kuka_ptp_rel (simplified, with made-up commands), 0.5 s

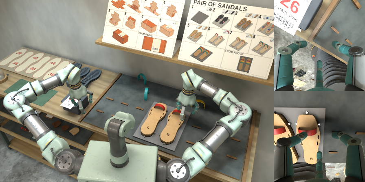R joints 111 48 -97 101 -114 117 -29, 488 -263 98, 0 1 -100, -74 -68 -1, 76, tips 0 -46 147, 40 24 147, -40 23 146. L joints 122 57 -105 108 -106 110 -28, 454 297 125, 8 -7 -99, 73 -67 10, 77, tips 0 47 146, 40 -23 147, -40 -23 147. Torso joints 183. Base. Camera -485 -149 1076, 75 11 -65, 13 -99 -2

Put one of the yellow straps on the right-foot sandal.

R: PTP_REL {A1 0.25, A2 -0.11, A3 0.00, A4 -0.15, A5 0.07, A6 0.26, A7 -0.17}
R: GRIP(76.9)
R: SET_thumb({thumb_x 0.0, thumb_y -0.4, thumb_z -1.2})
L: GRIP(76.9)
